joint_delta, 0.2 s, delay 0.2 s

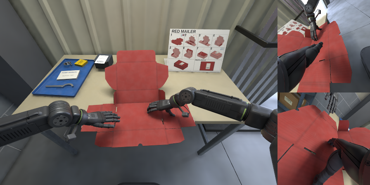R joints 65 49 -87 98 96 -44 -44, 479 -122 777, 3 2 -100, 16 99 2, 81, tips 13 -32 88, 17 110 90, 3 111 91, -10 111 88, -26 105 70. L joints 51 73 -73 131 74 -45 -5, 367 170 831, -4 -3 -100, -48 88 0, 25, tips 47 -87 62, 23 -120 81, 3 -129 85, -15 -122 81, -33 -105 70. Torso joints 666. Base. Head 0 47. Camera 129 1 1336, 68 0 -73, 0 -100 0

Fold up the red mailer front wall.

R499492493490490497509500t500504504i500500500m497488506r500500500l500500500 L435538466512645595158501t500500500i500499500r500500500l500500500 B500500500 E499500
